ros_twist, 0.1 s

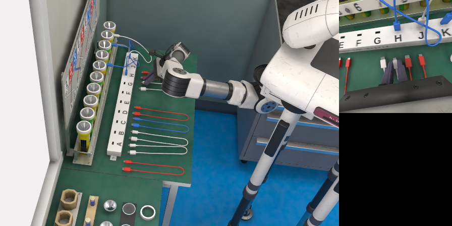R 754 4 802, 47 35 -81, 59 -81 -1, 11. Base. Camera 24 1297 2285, 28 -60 -75, -84 -53 12

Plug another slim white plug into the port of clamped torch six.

twist: {linear: {x: -0.081, y: -0.044, z: 0.046}, angular: {x: 0.00, y: 0.00, z: 0.00}}
gripper: {position: 0.000}
cmd_vel: {linear: {x: 0.000, y: 0.000}, angular: {z: 0.00}}
